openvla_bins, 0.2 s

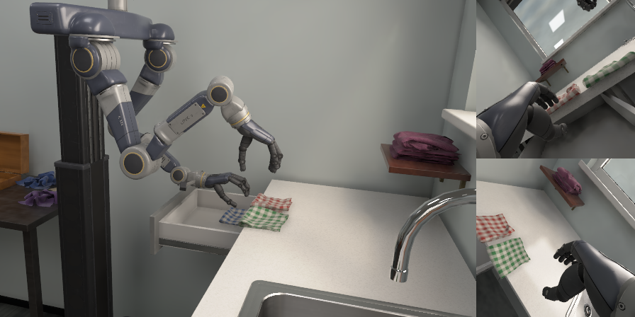R 54 22 1164, -5 96 26, 98 0 19, 65, tips 15 7 124, 21 87 126, 4 86 125, -12 87 122, -28 89 109. L 5 142 1507, 69 72 0, -68 65 34, 46, tips 15 -16 125, 21 -77 125, 4 -78 125, -13 -78 121, -28 -79 109. Base. Camera 1442, 5 -97 -25

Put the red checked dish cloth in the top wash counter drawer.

128 128 128 128 128 128 172 128 128 128 128 128 128 128 128 128 128 128 128 128 128 128 133 129 126 128 128 128 124 128 128 128 128 128 128 128 128 128 128 128 128 128 128 128 128 128 128
